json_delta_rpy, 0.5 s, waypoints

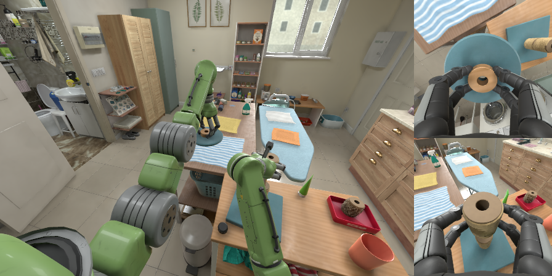R 625 -55 320, 78 -34 -52, -40 -92 0, 55, tips 19 -35 147, 18 35 146, -18 36 146, -18 -36 146. L 686 229 379, 0 -1 -100, -38 -93 1, 33, tips 19 24 146, 18 -26 146, -18 -25 146, -18 24 146. Camera 120 30 748, 79 27 -56, 33 -95 0

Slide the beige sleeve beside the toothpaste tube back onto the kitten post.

{"right": {"position": {"x": -0.5, "y": 0.1, "z": -69.1}, "grip": 0.32, "thumb": {"thumb_x": -0.1, "thumb_y": 13.1, "thumb_z": -2.7}, "index": {"index_x": 0.0, "index_y": -20.1, "index_z": -4.4}, "middle": {"middle_x": 0.0, "middle_y": -20.5, "middle_z": -4.4}, "ring": {"ring_x": 0.0, "ring_y": 19.9, "ring_z": -4.3}}, "left": {"position": {"x": 0.0, "y": 0.1, "z": 0.6}, "grip": 0.14, "thumb": {"thumb_x": -1.4, "thumb_y": -32.2, "thumb_z": -16.0}, "index": {"index_x": 2.0, "index_y": 45.0, "index_z": -25.0}, "middle": {"middle_x": 2.0, "middle_y": 44.0, "middle_z": -24.0}, "ring": {"ring_x": 2.0, "ring_y": -42.0, "ring_z": -22.0}}}
